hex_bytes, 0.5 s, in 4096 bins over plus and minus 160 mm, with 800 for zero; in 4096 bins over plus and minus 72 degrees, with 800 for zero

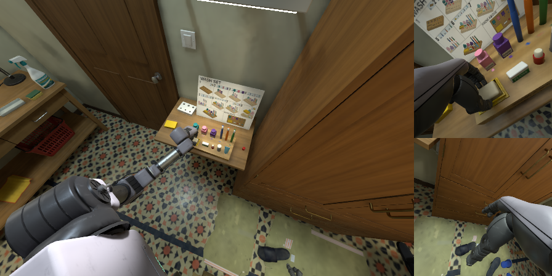R 310 772 -224, 0 100 0, 71 0 70, 96, tips 15 -12 123, 26 105 124, 5 106 125, -16 106 122, -40 102 103. L -91 798 455, -1 100 1, -39 0 -92, 35, tips 15 -21 125, 23 -71 125, 5 -71 126, -12 -43 56, -28 -40 51. Base. Head 45 60. Camera 856, 0 87 50, 100 0 0

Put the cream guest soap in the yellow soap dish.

80080080080080080000080080080080080080080080080080080080080080080080080080080080080085C7FE84E8028027BB80B8007B17FF800800800800800800800800800800800
